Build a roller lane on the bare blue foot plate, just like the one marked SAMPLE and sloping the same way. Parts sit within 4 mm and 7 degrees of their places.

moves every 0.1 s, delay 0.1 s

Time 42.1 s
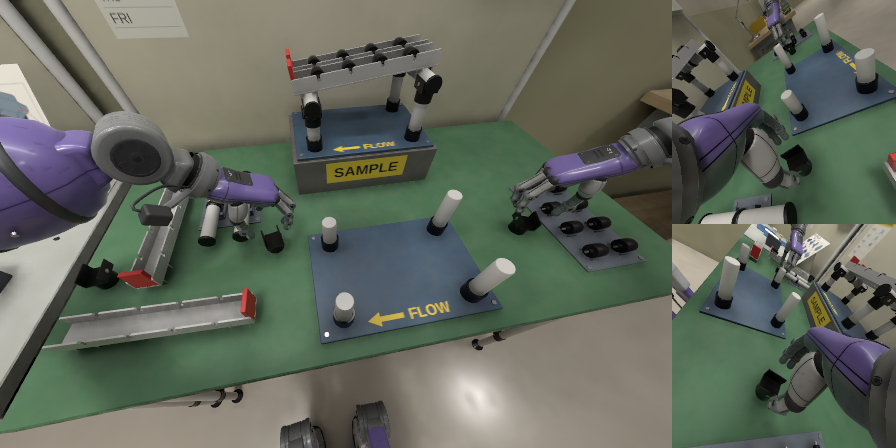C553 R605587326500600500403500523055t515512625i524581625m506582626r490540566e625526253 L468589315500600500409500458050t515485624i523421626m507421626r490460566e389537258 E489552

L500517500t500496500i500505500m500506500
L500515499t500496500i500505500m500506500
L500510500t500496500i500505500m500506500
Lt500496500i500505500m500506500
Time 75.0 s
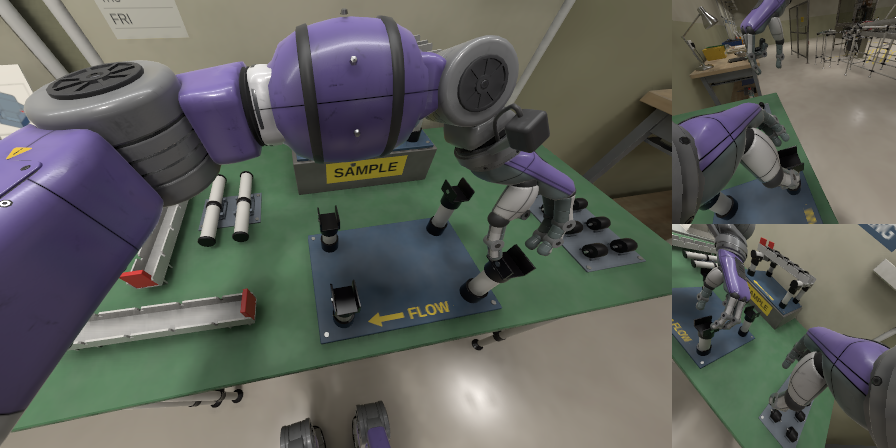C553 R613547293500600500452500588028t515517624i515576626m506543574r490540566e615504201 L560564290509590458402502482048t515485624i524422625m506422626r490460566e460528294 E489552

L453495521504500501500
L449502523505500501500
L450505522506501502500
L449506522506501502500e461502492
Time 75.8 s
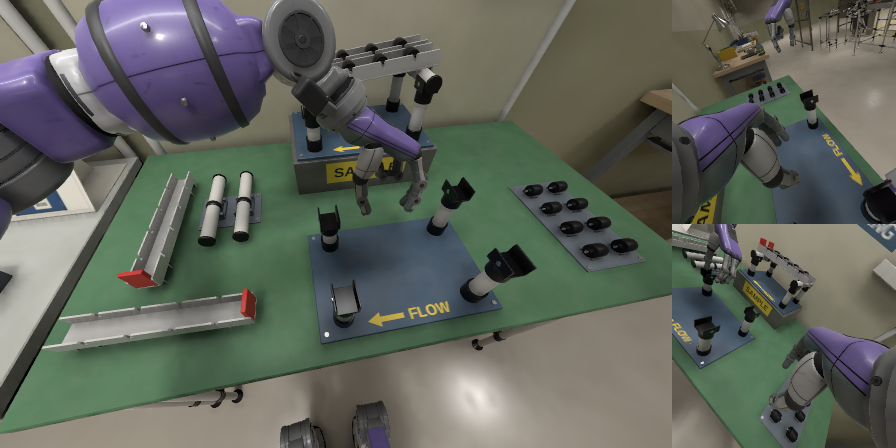C553 R613546293500600500452499588028t515517624i515576626m506543574r490540566e616504201 L518565309506596473402501482049t515485624i524422625m506422626r490460566e426527288 E489552

L450506522505500501500
L449506522506500502500
L449506522506500502500
L450508522505500502500e479503486
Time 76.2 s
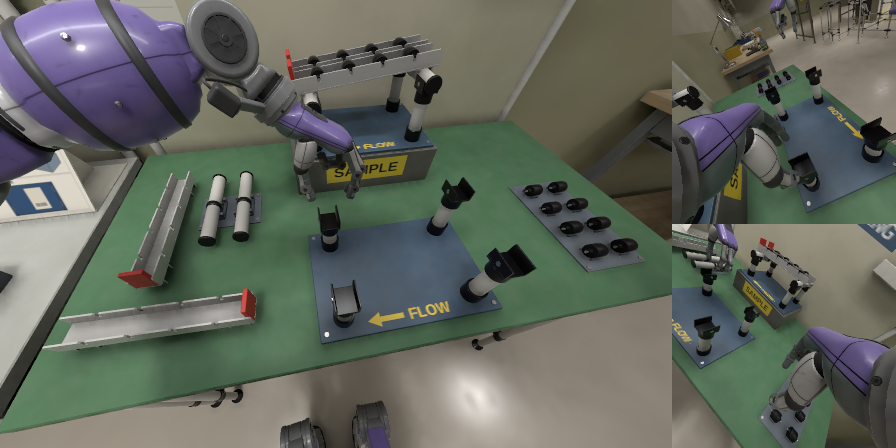C553 R613547293500600500452499588028t515517624i515576626m506543574r490540566e616505201 L496568319505598481402501482049t515485624i524422625m506422626r490460566e413530282 E489552

L451510522505501502500e482503487
L452514521505501502500e485506488
L453518521505500502500e486508487
L455521520505500501500e488509488
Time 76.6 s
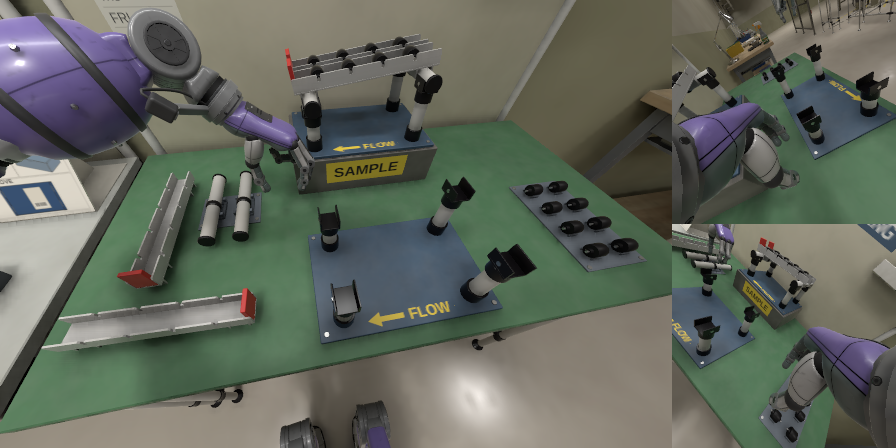C553 R613546293500600500452499588028t515517624i515576626m506543574r490540566e615505201 L475573329503599488402501483049t515485624i524422625m506422626r490460566e405532276 E489552

L454523520506500501500
L455523519505500502500
L457522519505500502500
L465520516505500502500
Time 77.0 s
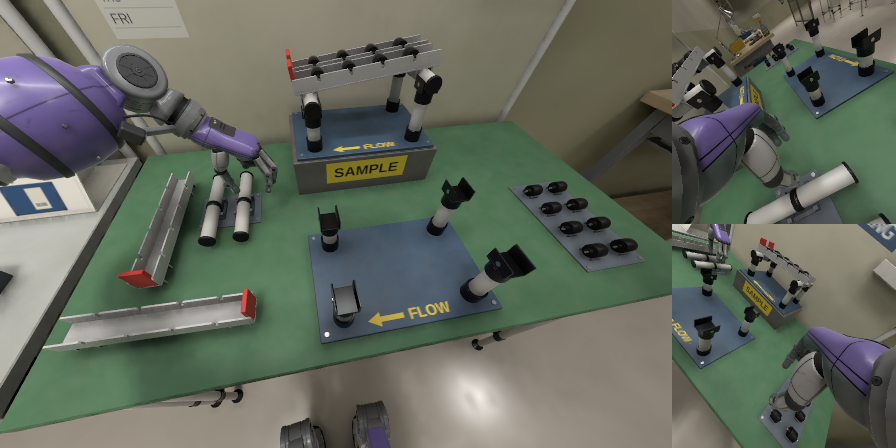C553 R613547293500600500452499588028t515517624i515576626m506543574r490540566e616505201 L455583338501600496402501483049t515485624i524422625m506422626r490460566e401537272 E489552

L477517510
L487512506
hold
hold
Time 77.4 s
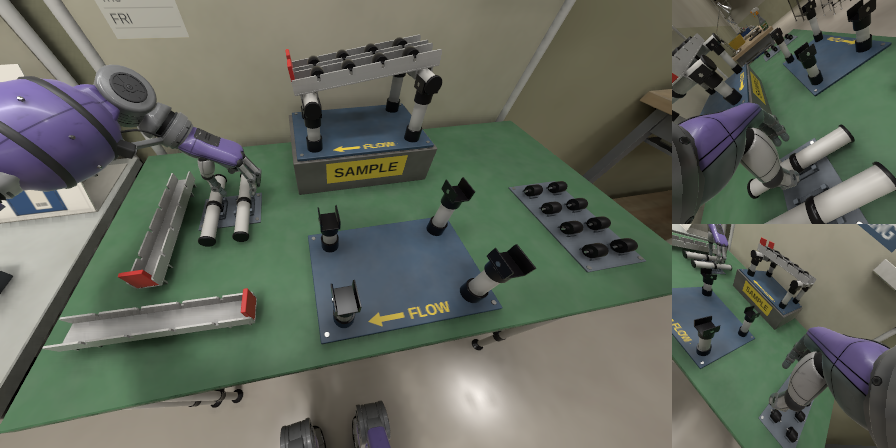C553 R613547293500600500452500588028t515517624i515576626m506543574r490540566e615505201 L445589342500600499402500483049t515485624i524422625m506422626r490460566e401540271 E489552

hold
hold
L500507500t500494500i500505500m500506500
L500514500
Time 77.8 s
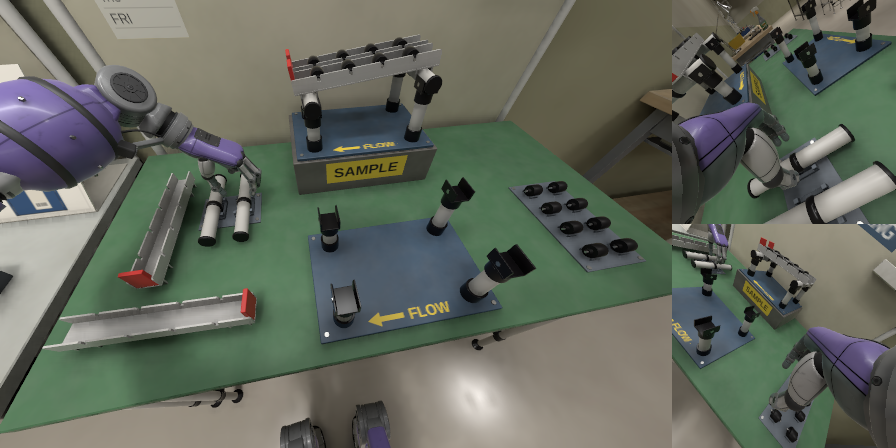C553 R613547293500600500452500588028t515517624i515576626m506543574r490540566e615505201 L446589342500600500402500483048t515485624i524422625m506422626r490460566e401540271 E489552

L500519499i500505500m500506500
L500519500t500496500i500505500m500506500e501506499
L500515500501500500500t500496500i500505500m500506500e500504499
L500510500t500496500i500505500m500506500e500503499
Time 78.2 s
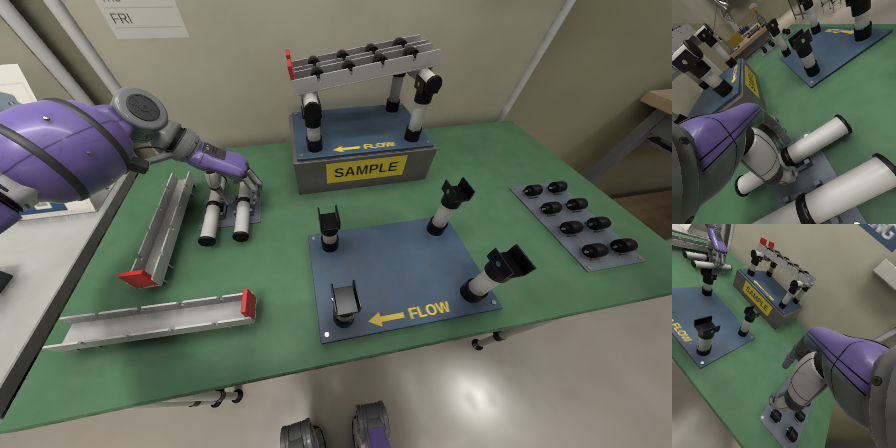C553 R613547293500600500452500588028t515517624i515576626m506543574r490540566e615504201 L446597342500600500402500483034t515479624i524429626m506430626r490460566e401543271 E489552

L500506499t500496500i500505500m500500499
Lt500501500i500506500
Lt500496499i500502499m500503499
Lt501490498i499503499m500507499r500500498
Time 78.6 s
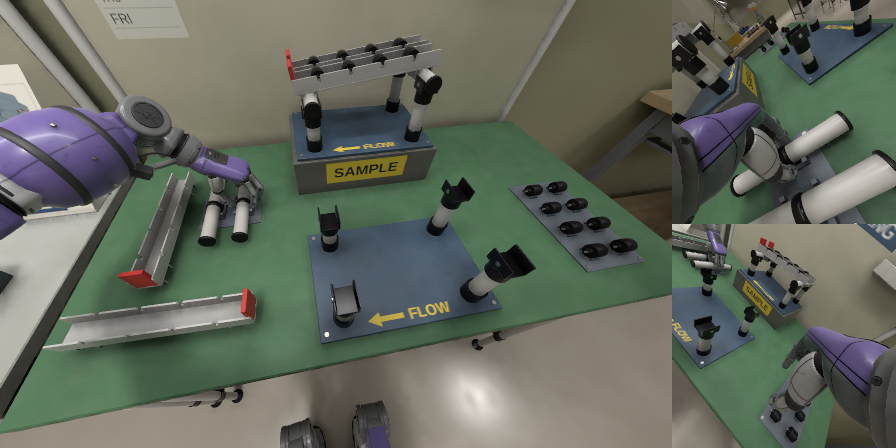C553 R613547293500600500452500588028t515517624i515576626m506543574r490540566e615505201 L446599342500600500401500483030t515478625i524434626m506432625r490460566e401544271 E489552

Lt501490498i499502499m500505499r500500497
Lt501490498i499503499m500505499r500500497
Lt501490498i499504499r500500497
Lr500500497
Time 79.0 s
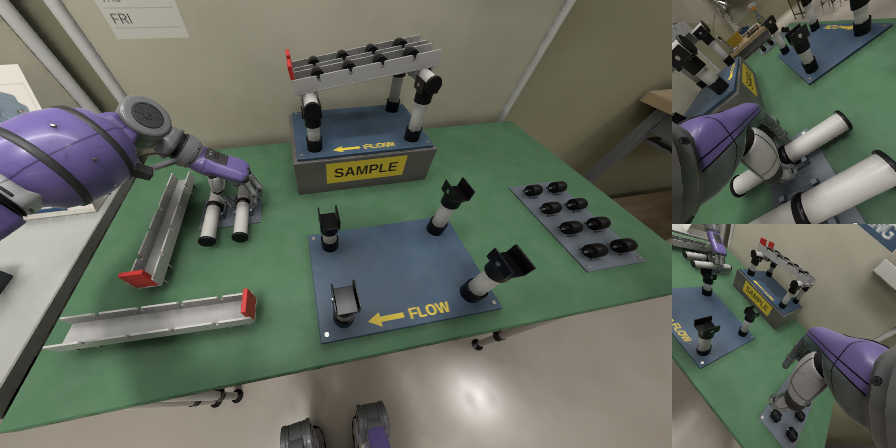C553 R613547293500600500452500588028t515517624i515576626m506543574r490540566e616505201 L446599342500600500401500483027t515476624i524433625m506433625r490460563e401544271 E489552

L500498500t501490498m500506498r500500497
L502487499r500500497
L506475496
L516471487t501489498i500505499r500499498
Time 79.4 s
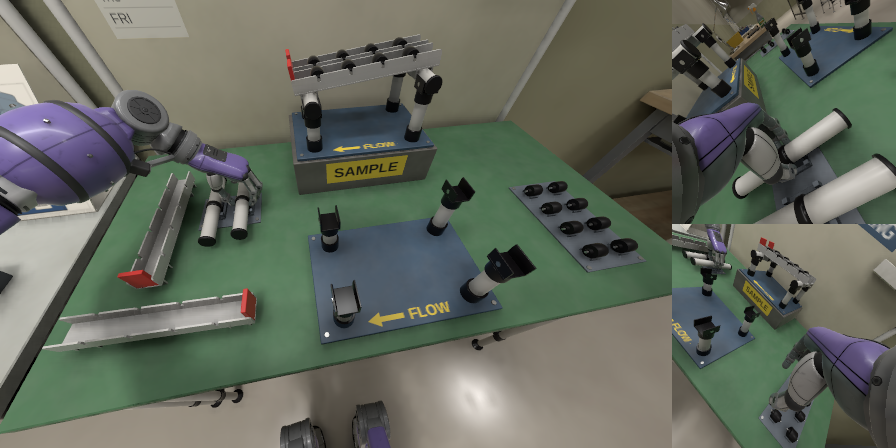C553 R613547293500600500452500588028t515517624i515576626m506543574r490540566e616505201 L446595341500600500402500483027t515476624i523433625m506434625r490460559e401543271 E489552

L527472478t501488498r500499498
L532474473t501487497m500507498
L534476472t501486496i499506498m500508497r500499499e492488493
L534478472e494487495
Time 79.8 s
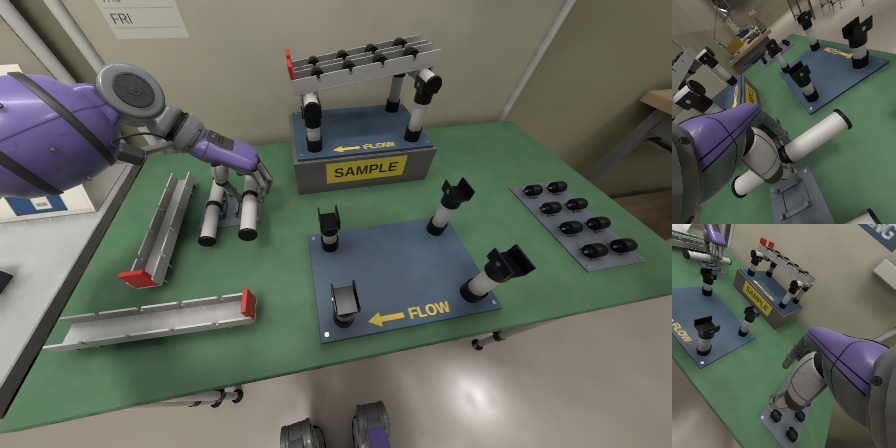C553 R613547293500600500452500588028t515517624i515576626m506543574r490540566e615505201 L458584332500600501402500483027t516475624i524433625m506433626r490459557e397539268 E489552

L534478472r500498499e497488498
L535478471e500488501
L536478471e502488503
L536479470e505488506
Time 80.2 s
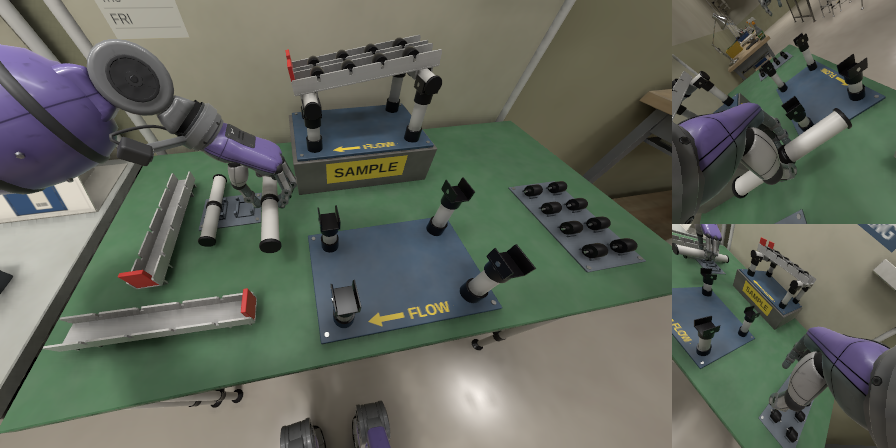C553 R613547293500600500452500588028t515517624i515576626m506543574r490540566e616505201 L473574319500600501402500483027t516475624i524434625m506434625r490456556e396533267 E489552

L535482471e507488508
L537486469e509489510
L537492469e512491512
L536498470e514493513
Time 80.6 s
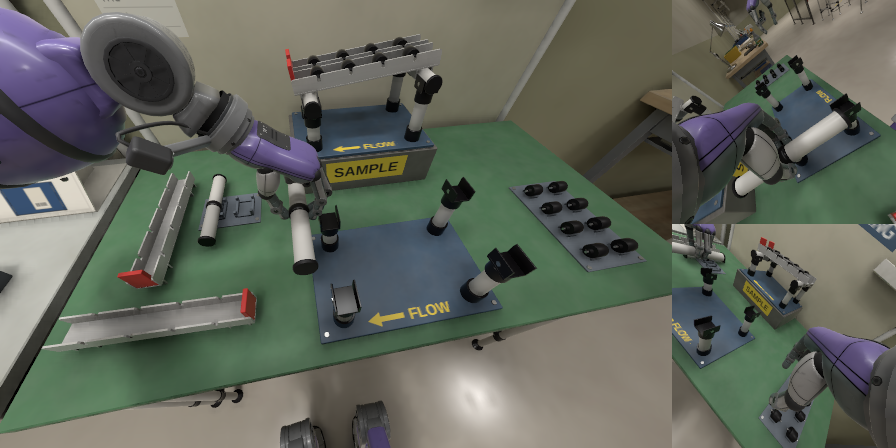C553 R613546293500600500452500588028t515517624i515576626m506543574r490540566e615504201 L489567306499600501402500483027t516475624i524434625m506434625r490456556e398528270 E489552

L532504473e515495513
L523508482
L512511490
L504508496
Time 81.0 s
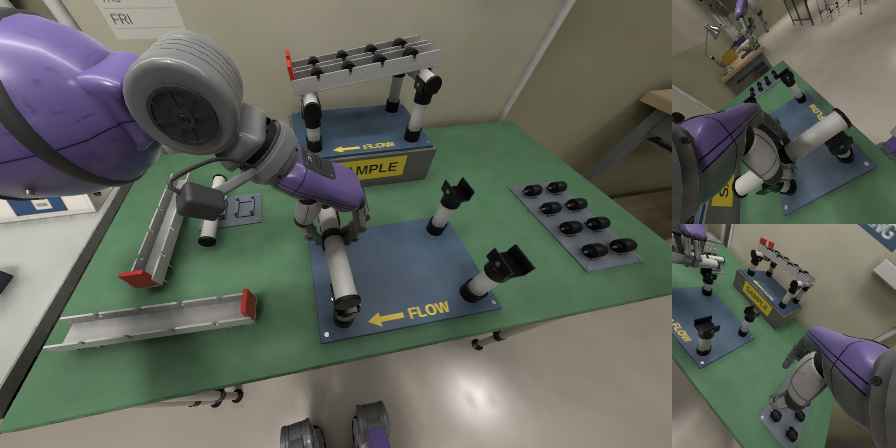C553 R613547293500600500452500588028t515517624i515576626m506543574r490540566e615505201 L500570296500600500402500483027t516475624i524434625m506434625r490456556e404526275 E489552

hold
hold
hold
L500501501501500500500
L501503500503501500500
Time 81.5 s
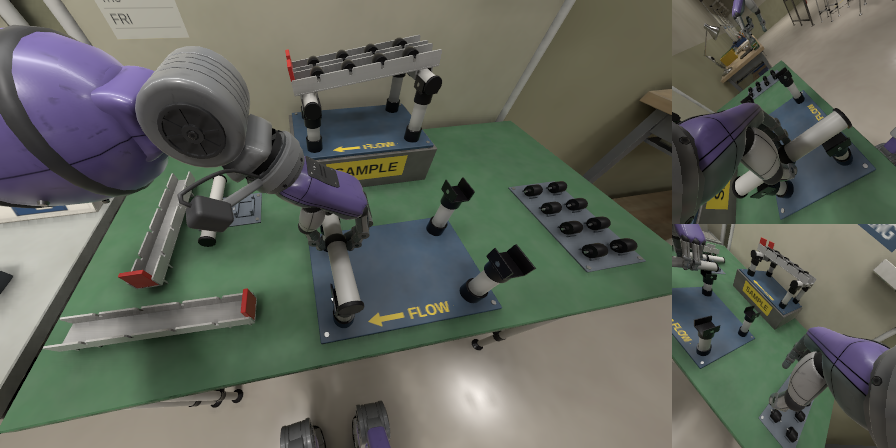C553 R613547293500600500452500588028t515517624i515576626m506543574r490540566e615505201 L501571296500600500402500483027t516475624i524434625m506434625r490456556e405527276 E489552

L501504500503501500500
L500505500502501501500
L500505500
L500505500
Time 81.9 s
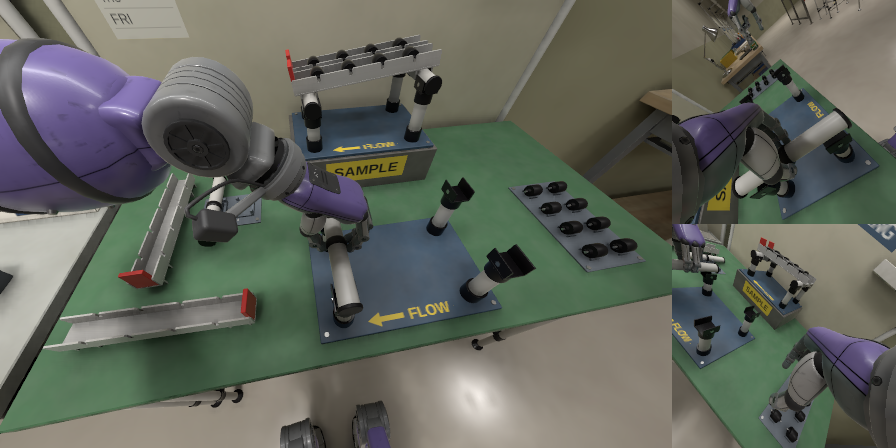C553 R613547293500600500452500588028t515517624i515576626m506543574r490540566e615505201 L501573296499600504401500484027t516475624i524434625m506434625r490456556e405528276 E489552

L500505500
L500505500
L500505500t500487497i499505499m499509496
L500505500
